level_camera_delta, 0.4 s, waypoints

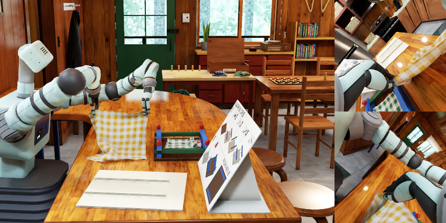R -319 455 1790, 0 100 0, 3 0 100, 0, tips 12 36 105, 18 41 105, 4 38 105. L -92 456 1782, 0 100 0, 0 0 100, 0, tips 12 -39 104, 18 -42 105, 4 -34 103. Base. Camera 1626, 0 24 97, 100 0 0

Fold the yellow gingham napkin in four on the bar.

R500515526500500500500t504529484i497481490m501490494 L501515527501500500500t505475486i496522488m501505496 B500500500
